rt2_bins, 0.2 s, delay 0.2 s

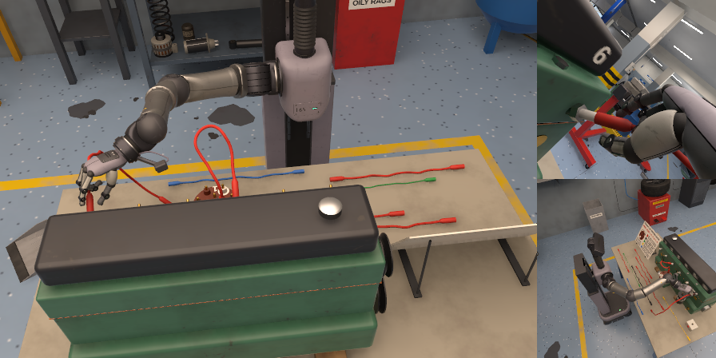R 599 -553 327, 38 -44 -81, 41 -71 58, 11, tips 19 22 104, 19 62 107, 4 29 64, -9 33 86. Base. Camera 1333 -211 1102, -69 4 -72, 10 99 -4

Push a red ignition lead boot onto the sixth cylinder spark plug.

0 128 128 128 128 128 128 207 128 128 128 128 128 128 128 128 128 128 131 130 128 128 128
